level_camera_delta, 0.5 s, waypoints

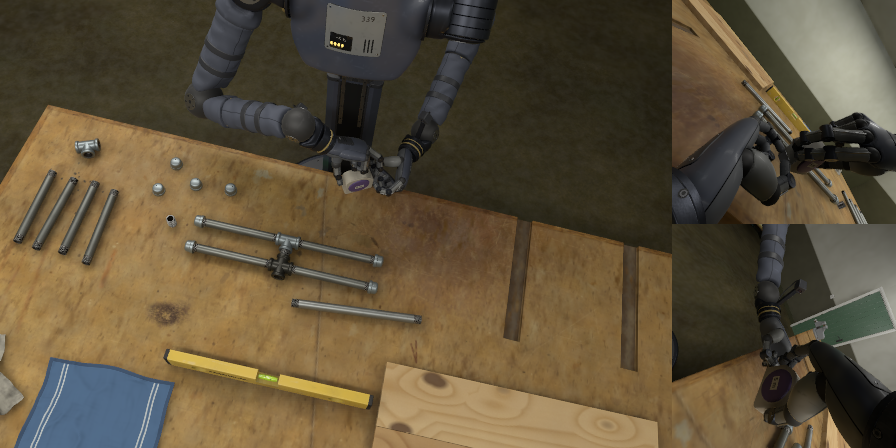R 113 1207 745, 24 92 -32, 95 -14 29, 70, tips 15 3 125, 24 85 126, 6 93 125, -10 42 56, -22 42 51. L 143 1240 749, -95 1 -31, -31 -3 95, 4, tips 18 -34 106, 18 -62 107, 7 -44 70, -10 -40 62, -21 -39 56. Camera 1324, 5 89 45, 100 -5 0

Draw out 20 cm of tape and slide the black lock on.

R500500500500501501486t501523498i499489500m500488499r500500500l500500500 L513500504500500500496t500497499i500503499m500500498r500500500l500499499
